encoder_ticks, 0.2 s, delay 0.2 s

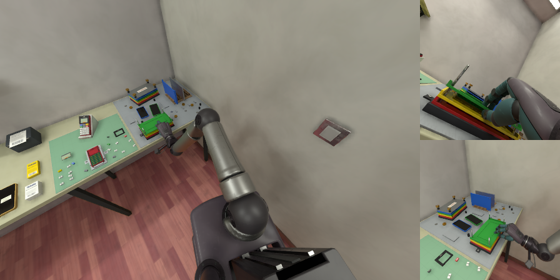R joints -4 80 27 80 -13 -73 -20, 726 282 906, 83 30 -47, 45 14 88, 4, tips 16 35 126, 24 53 126, 6 54 126, -10 43 56, -22 42 51. Torso joints 722. Base. Camera 15 134 1599, 58 -17 -80, -28 -96 0
2000,2961,2357,2955,1897,1217,1817,4,16,35,126,24,53,126,6,54,126,-10,43,56,-22,42,51,722,0,0,2048

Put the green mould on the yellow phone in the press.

2019,2900,2366,3039,1946,1275,1794,17,16,29,125,24,62,125,6,62,125,-10,42,59,-22,40,55,722,0,0,2048
